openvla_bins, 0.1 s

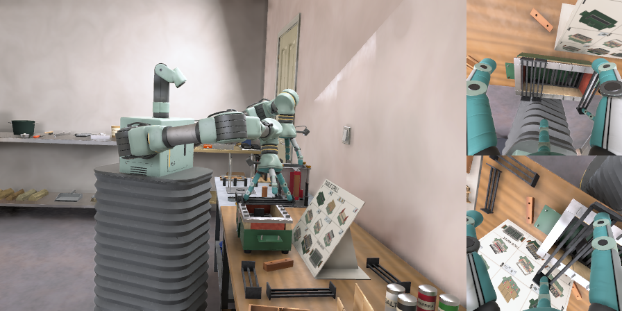R 128 144 1405, -1 98 -19, -7 19 98, 142, tips 0 -100 134, 79 45 144, -80 46 143. L 203 17 1625, -4 99 12, 66 12 -74, 142, tips 0 87 143, 76 -44 143, -76 -44 144. Base. Camera 517, 4 -99 -12

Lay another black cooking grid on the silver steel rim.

128 128 128 128 128 128 255 128 128 128 128 128 128 128 128 128 128 128 128 128 128 128 255 128 128 128 128 128 128 128 128 128 128 128 128
